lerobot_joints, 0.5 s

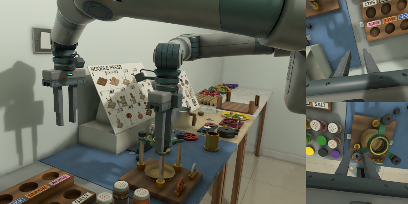R joints 83 -5 -96 101 82 -86 -71, 432 163 161, 0 0 -100, -5 -100 0, 36. L joints 99 25 -118 66 -71 71 -151, 753 228 194, 0 0 -100, 12 99 0, 38. Torso joints 787. Base. Camera 151 808 449, 44 -87 -22, -89 -46 5
{"right_j1.pos": 83.2, "right_j2.pos": -5.0, "right_j3.pos": -95.7, "right_j4.pos": 100.7, "right_j5.pos": 82.3, "right_j6.pos": -86.3, "right_j7.pos": -70.9, "right_grip.pos": 28, "left_j1.pos": 99.4, "left_j2.pos": 24.7, "left_j3.pos": -118.4, "left_j4.pos": 65.9, "left_j5.pos": -71.4, "left_j6.pos": 71.5, "left_j7.pos": -151.0, "left_grip.pos": 30, "t1.pos": 786.6, "forward.pos": 0.0, "left.pos": 0.0, "turn_left.pos": 0.0}

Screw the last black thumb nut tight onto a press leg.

{"right_j1.pos": 85.7, "right_j2.pos": -5.4, "right_j3.pos": -98.0, "right_j4.pos": 100.8, "right_j5.pos": 84.2, "right_j6.pos": -83.4, "right_j7.pos": -141.1, "right_grip.pos": 28, "left_j1.pos": 99.4, "left_j2.pos": 24.7, "left_j3.pos": -118.4, "left_j4.pos": 65.9, "left_j5.pos": -71.4, "left_j6.pos": 71.5, "left_j7.pos": -151.0, "left_grip.pos": 30, "t1.pos": 786.6, "forward.pos": -0.1, "left.pos": 0.1, "turn_left.pos": 0.0}
